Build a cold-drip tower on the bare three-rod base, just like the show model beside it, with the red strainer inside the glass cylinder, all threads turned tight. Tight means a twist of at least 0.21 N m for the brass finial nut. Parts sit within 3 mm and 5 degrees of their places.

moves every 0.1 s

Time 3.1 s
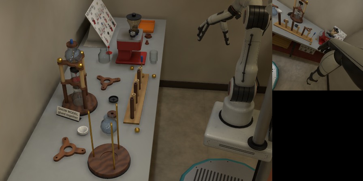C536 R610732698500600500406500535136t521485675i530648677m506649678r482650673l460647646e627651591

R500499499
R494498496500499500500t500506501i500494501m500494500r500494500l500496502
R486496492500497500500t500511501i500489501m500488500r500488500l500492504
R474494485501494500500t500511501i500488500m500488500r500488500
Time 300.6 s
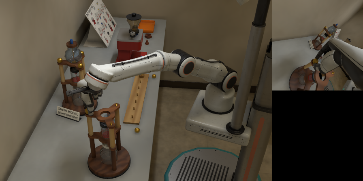C536 R448731535498600504460496591011t519543677i522586678m510563599r486559588l470557580e548691565

Rt504505499i500497499
Rt504497500i500503500
Rt504496500i500505500
Rt503497500
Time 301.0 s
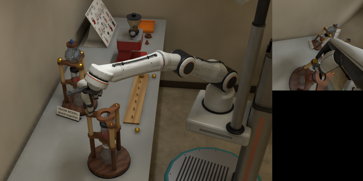C536 R448730535498600504460496591015t523540677i522589678m510563599r486559588l470557580e548691565

Rt500499500
Rt498500500
hold
Rt500501500m500500501
Rt500501500i499501500m499498506r500500503l500500502
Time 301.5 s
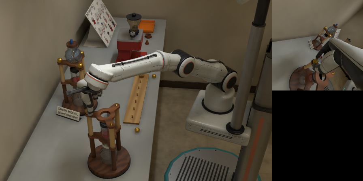C536 R448730535498600504460496591017t522539677i522591678m510563600r486559588l470557580e548691565

hold
Rt500499500i500502500m499499505r500500503l500500502
R502497501500497500500t500498500i500503500r500499502l500499502
R501494501500492500500
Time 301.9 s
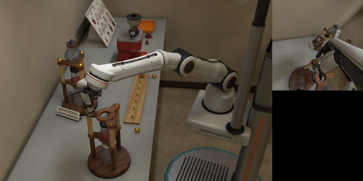C536 R448730535498600504457496590018t522538677i522594678m509562606r486558592l469556583e548690565

R502490501500487500500r500499502
R502488501499484501500l501499501
R502487501499483501500r500499501
R503488501499485501500t500499500i500502500l501500501
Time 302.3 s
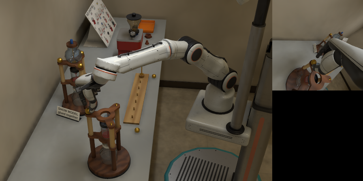C536 R448726535497600504437496578019t522538677i522595678m509562606r486557594l470555584e556678571

R504490505499491501500t500498500
R507492512
R514493524500503500500
R521494536500507500500
